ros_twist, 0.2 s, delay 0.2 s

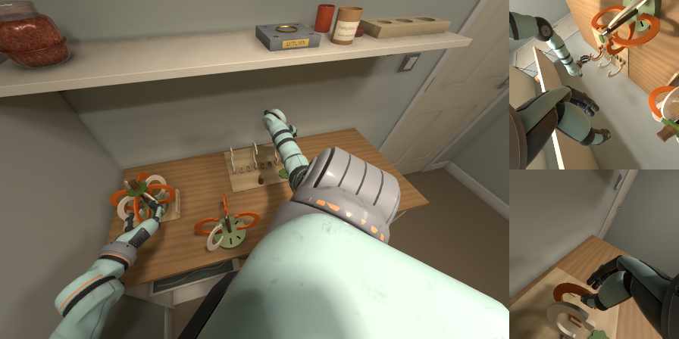R 296 -745 166, 27 -25 -93, -67 -74 0, 17, tips 12 24 104, 18 53 106, 4 55 105. L 411 -109 306, 90 -36 -25, 38 92 2, 35, tips 12 -15 104, 18 -63 105, 3 -63 105. Base. Head -57 49. Camera 35 -68 750, 36 -55 -76, -84 -55 0

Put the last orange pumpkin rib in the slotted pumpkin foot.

right_twist: {linear: {x: 0.004, y: -0.006, z: -0.019}, angular: {x: 0.00, y: 0.00, z: 0.00}}
right_gripper: {position: 0.005}
right_thumb: {thumb_x: 0.000, thumb_y: 0.009, thumb_z: 0.000}
right_index: {index_x: 0.000, index_y: -0.008, index_z: -0.002}
right_middle: {middle_x: 0.000, middle_y: -0.012, middle_z: 0.000}
left_twist: {linear: {x: 0.000, y: 0.000, z: 0.000}, angular: {x: 0.00, y: 0.00, z: 0.00}}
left_gripper: {position: 0.036}
left_thumb: {thumb_x: 0.000, thumb_y: 0.000, thumb_z: 0.000}
left_index: {index_x: 0.000, index_y: 0.000, index_z: 0.000}
left_middle: {middle_x: 0.000, middle_y: 0.000, middle_z: 0.000}
cmd_vel: {linear: {x: 0.000, y: 0.000}, angular: {z: 0.00}}
head: {pan: 0.00, tilt: 0.00}
